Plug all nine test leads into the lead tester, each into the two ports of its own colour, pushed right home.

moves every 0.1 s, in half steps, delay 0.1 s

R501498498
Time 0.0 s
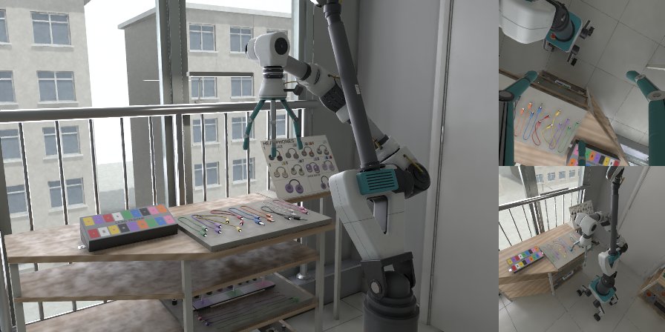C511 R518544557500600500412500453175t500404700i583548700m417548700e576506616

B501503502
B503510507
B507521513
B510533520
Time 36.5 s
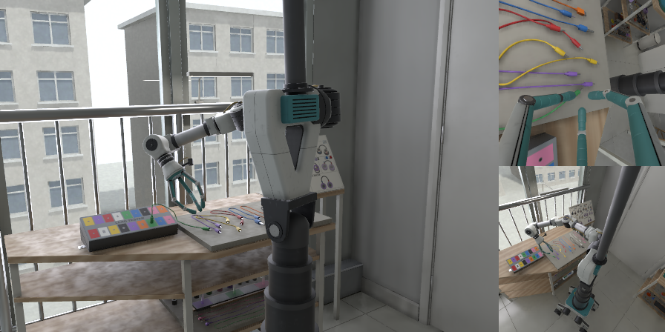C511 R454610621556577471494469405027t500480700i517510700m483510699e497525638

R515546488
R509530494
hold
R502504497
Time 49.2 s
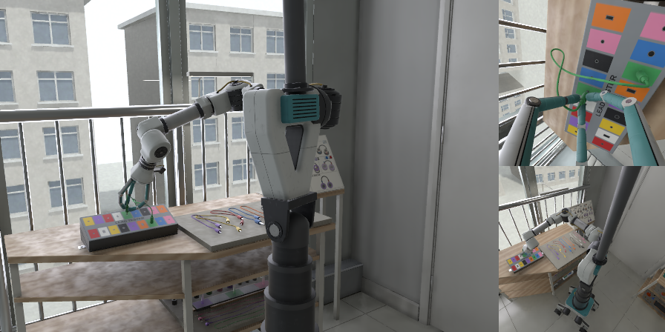C511 R388605618452581533520547414008t500490699i512508700m493504699e493506634

R499516502
R500520504t500510496i485491493m514493494
R500522504t500512496i483490493m516492493
R500520504t500513495i482489492m518491492
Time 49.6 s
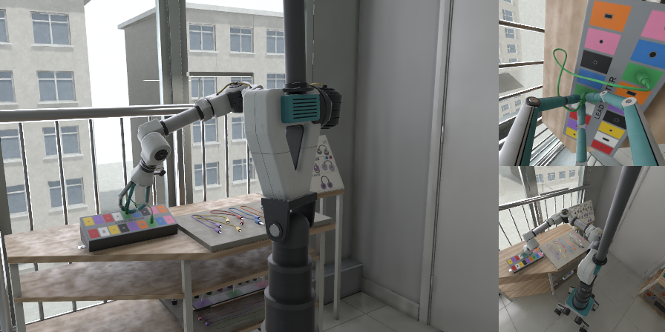C511 R388607619451581533520547414008t500490698i511507699m493503699e493508634

R500518504
R500516504
Rm518492493
hold
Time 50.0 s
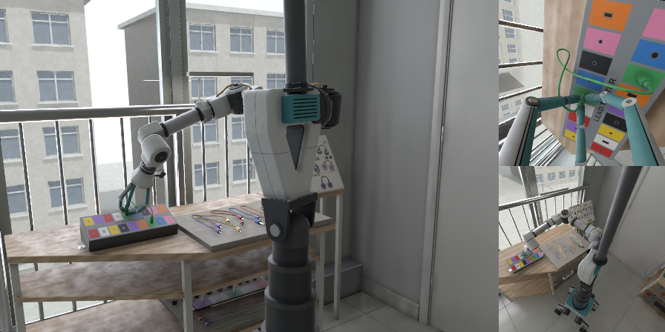C511 R388609619451581533520547414007t500490698i510508699m492502698e492509634

hold
R501502498500500500500
R501498498t500513496
R499498497t500508497i489492495m512496495
Rt500499500i498497499m501502499
R499498497t500493501i504501501m493506501
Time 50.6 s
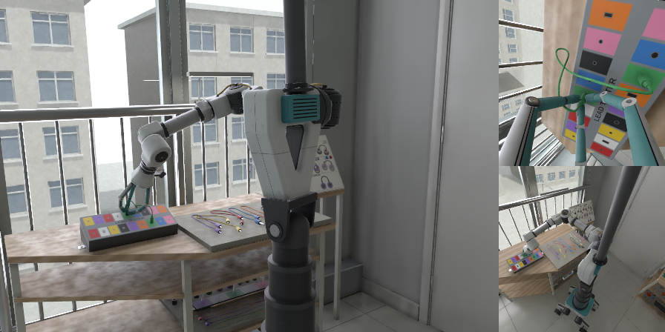C511 R388609619451581533520547414008t500490698i510508699m492502699e493509634

Rt500492501i505501501m492507501
Rt500493501i505501501m493506501
R502496497t500498500m497502500
R503492495i501500500m500501500
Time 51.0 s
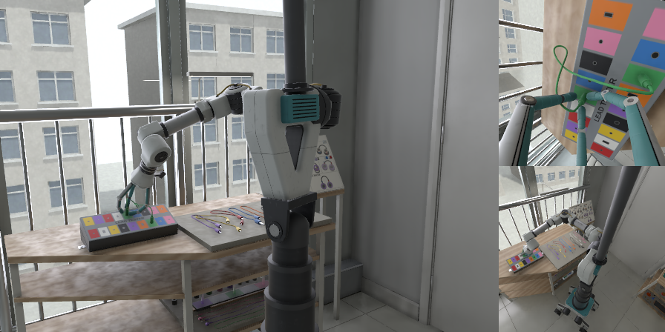C511 R388609619451581533520547414023t500482699i515509700m484509699e493509634

R503490495t500501500m501500500
R500486496499502494500i499500500
R499482494497504489500
R497472493495506478500
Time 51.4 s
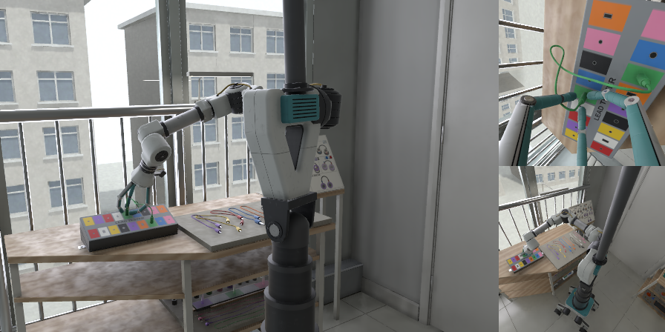C511 R388608619452581533520547414023t500483699i516509700m484509699e493509634

R497462489491508469500t500497500i502501500m498501500
R498450487490510463500i502501500
R502442485485512463500
R515434483481516467500t500498501
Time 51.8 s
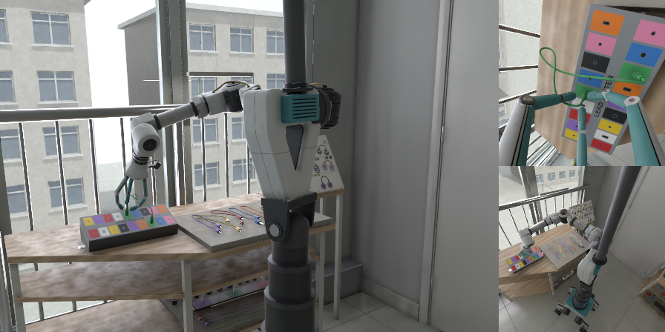C511 R389603618466588531523540412026t500481699i517509700m483510699e489507631

R528432485477520472500
R547436489474526474500t500500501
R561446493473528476500t500501500
R577458498470530477500t500502499
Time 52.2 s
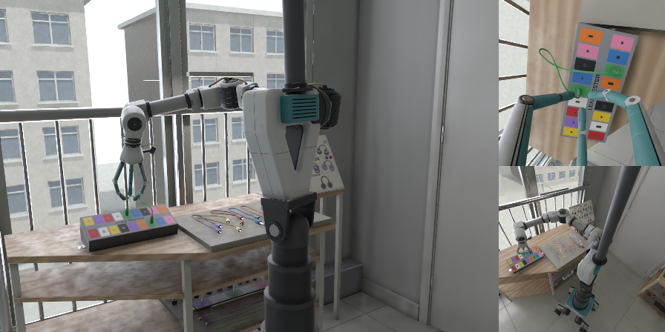C511 R394593615485596523520526405028t500479700i517510700m483510699e487504628

R589468501470532477500t500501499
R601480504470532477500
R612490506470532477500
R620500511470532477500e574514555
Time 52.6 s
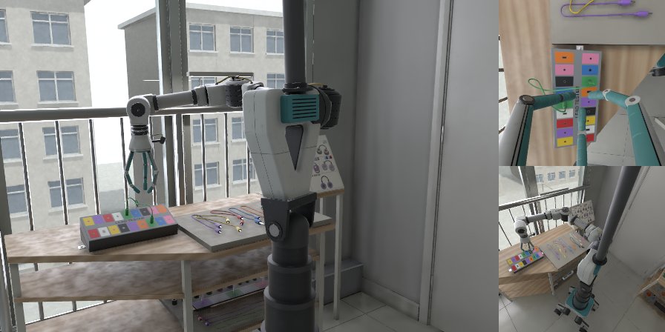C511 R408588615500600508504508400027t500480699i517510700m483510699e493504634

R626508513470532477500
R631516513470532477500
R633524514470530477500
R634532515470530477500
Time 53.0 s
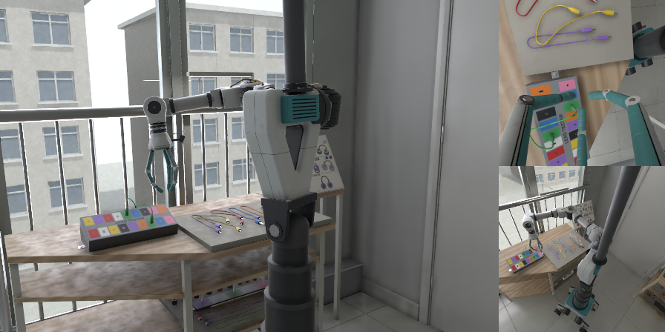C511 R429589616513599490486492401027t500480699i517510700m483510699e506506643

R634536515470530477500
R631542516470532477500
R630546515470532477500
R624554516470532477500
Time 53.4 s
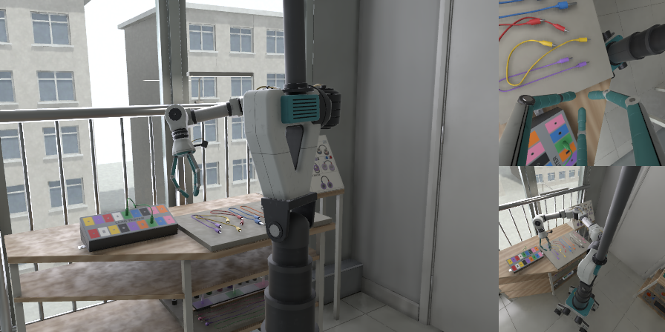C511 R454595618522592468465477409027t500480699i517510700m483510699e528515653

R620558516470530477500
R611562515470530477500
R601564511470530477500
R587564507472528478500
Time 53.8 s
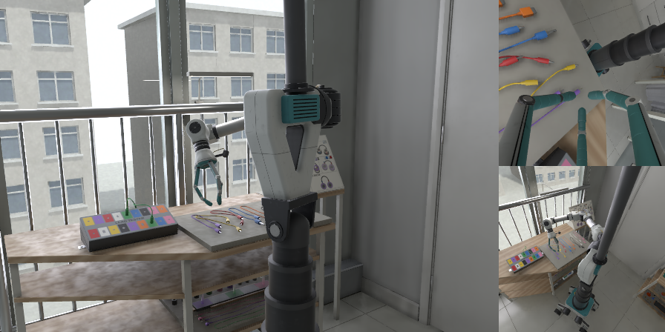C511 R472603620526583451449469420027t500480699i517510700m483510699e540522656

R572564505476524482500
R556560502484518488500
R542554498491512492500
R525540494
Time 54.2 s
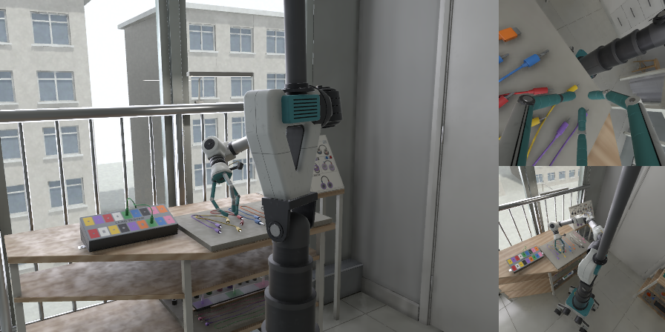C511 R485613620526572436435465433027t500480699i517510700m483510699e549530656

R513526494
R505512496500500500500
hold
hold
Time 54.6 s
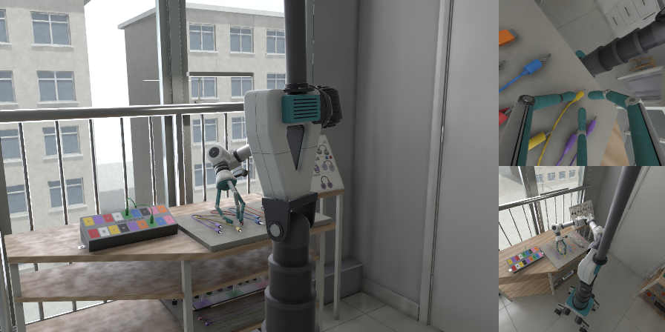C511 R488619620526570434432465436027t500480699i517510700m483510699e551533655

R499498497
hold
R499498497
R501502494
R506508487496500500500
R507516481494502499500
R508524479
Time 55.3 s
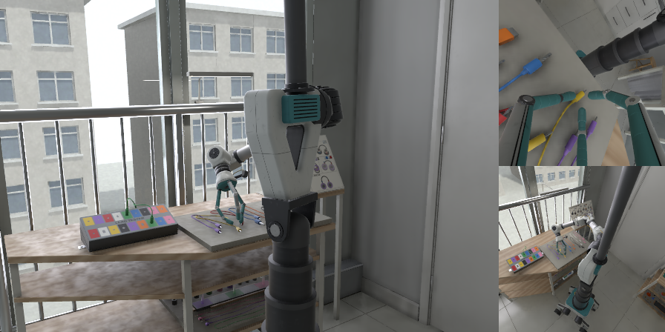C511 R488620619526570433432464436027t500480699i517510700m483510699e551534655

R506526483
R506524487498500499500
R503516492
hold
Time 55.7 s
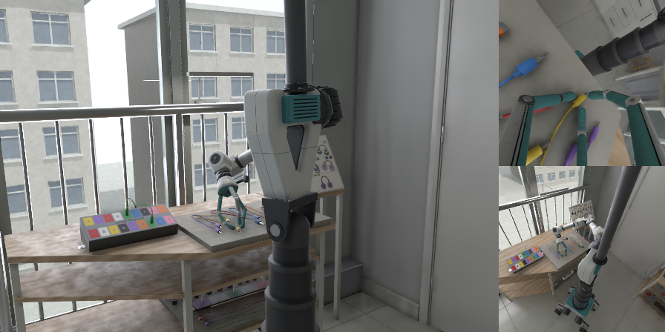C511 R489623617526568432431463437027t500480699i517510700m483510699e551536655

hold
Rm500499500
Rt500504501i495497500m504497500
Rt500509501m508494500
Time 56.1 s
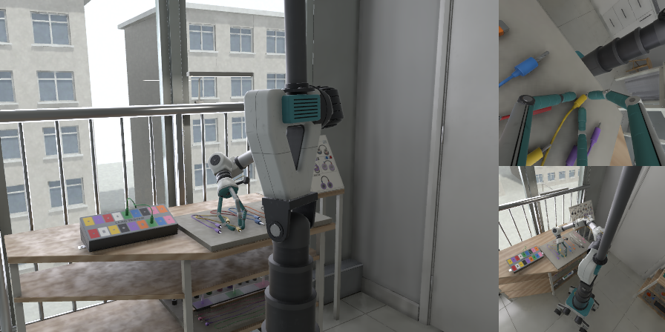C511 R490624617527568431431463437024t500482699i516509700m484510699e550537654

Rt500504500i495497500m504497500
Rt500505500i495497500m504498500
Rt500503499i496498499m504498499
Rt500505499i496498498m505497498
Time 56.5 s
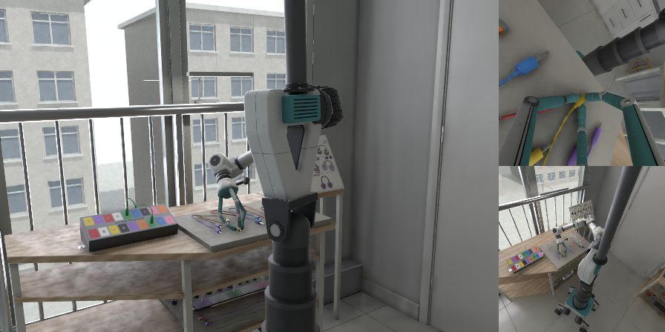C511 R489625616527568431431463437012t500488700i510506700m488507700e550537654

Rt500505498i496498498m506495497
hold
Rt500505499m505494498
Rm504494498
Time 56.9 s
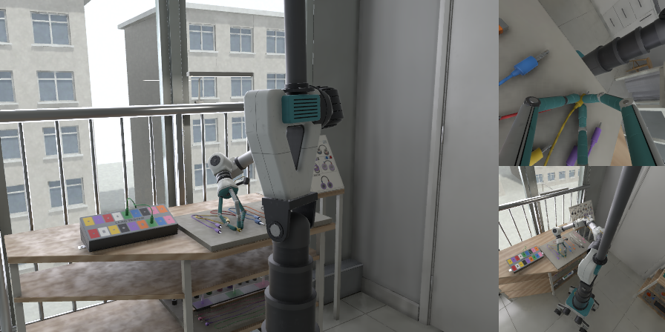C511 R489625616526568431431463437008t500489699i506504698m490508699e550537654

hold
hold
R498490496500498500500
R493482496500492500500
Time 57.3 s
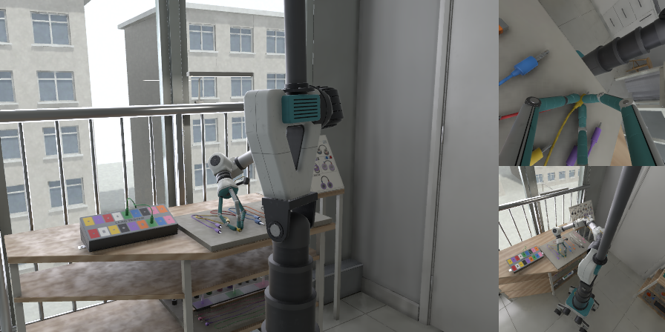C511 R489625616526568431431463437008t500489700i506504698m490507699e550537654

R484474492500482500500
R478470491500470500500e442484499
R470470488502460501500
R466474486503454499500
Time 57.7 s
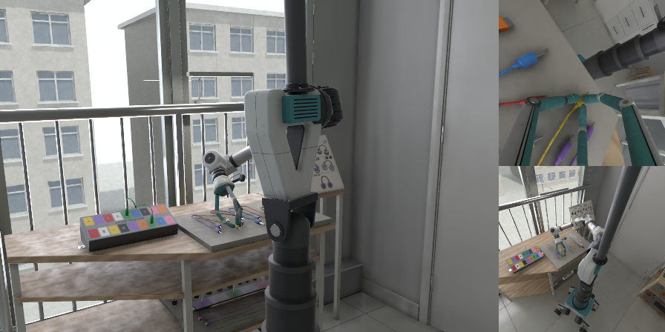C511 R487621616533568434439463430008t500489700i506504698m489507699e546536654

R463478484501452498500
R458480484501452498500
R457482483500450500500
R455484481500450500500
